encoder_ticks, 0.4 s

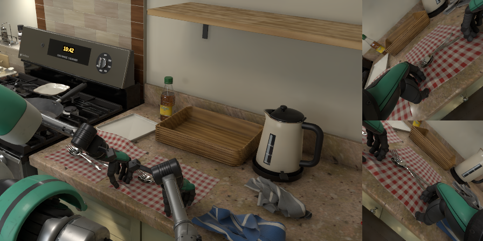R joints 67 83 -55 130 -112 62 -139, 469 -251 929, 1 6 -100, 99 17 2, 35, tips 15 22 124, 21 72 125, 4 72 125, -12 72 122, -28 74 109. L joints 106 27 -95 114 57 -76 84, 479 -45 928, 1 -6 -100, -98 18 -2, 25, tips 16 -29 123, 21 -68 125, 4 -69 124, -12 -65 122, -28 -67 109. Torso joints 201. Base. Camera -308 -752 1638, 77 48 -42, 54 -84 4
2809,2997,1427,3526,769,2753,469,35,15,22,124,21,72,125,4,72,125,-12,72,122,-28,74,109,3252,2351,971,3347,2691,1183,3001,25,16,-29,123,21,-68,125,4,-69,124,-12,-65,122,-28,-67,109,201,0,0,2048

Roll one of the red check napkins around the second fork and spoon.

2808,2989,1425,3520,766,2754,468,0,17,51,116,21,56,122,4,62,123,-12,66,122,-28,67,109,3251,2349,971,3340,2691,1185,2997,26,15,-28,124,21,-67,125,4,-68,126,-12,-66,122,-28,-68,109,201,0,0,2048
